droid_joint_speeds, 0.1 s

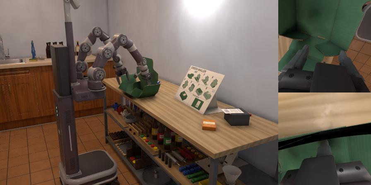R joints -9 28 17 96 -10 21 18, 537 -128 91, 33 -1 -94, -1 -100 0, 0. L joints -15 16 13 124 -22 13 -54, 415 111 98, 28 1 -96, -96 0 -28, 86. Torso joints 635. Base. Camera -478 -1796 602, 46 84 -28, 88 -48 -1

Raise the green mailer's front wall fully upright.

[0.00, 0.00, 0.00, 0.00, 0.00, 0.00, 0.00, 1.00, 0.10, 0.30, -0.24, -0.38, 0.65, 0.47, -0.70, 0.09, 0.000, 0.000, 0.000, 0.00]
